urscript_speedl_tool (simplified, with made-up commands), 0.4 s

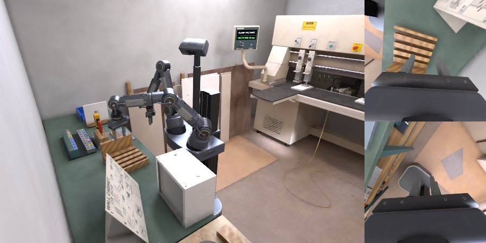R -288 861 1781, -1 100 0, 19 0 98, 24. L -390 669 1193, 0 100 0, -63 1 -78, 54. Base. Camera 946, 0 43 90, 100 1 0

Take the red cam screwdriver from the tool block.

right: speedl(in_tool([0.008, 0.006, 0.005, 0.00, -0.02, 0.00]), a=5)
right: rq_move(200)
left: speedl(in_tool([-0.011, -0.003, 0.000, 0.00, 0.01, 0.00]), a=5)
left: rq_move(130)
set_base([0.026, -0.190, -0.219])
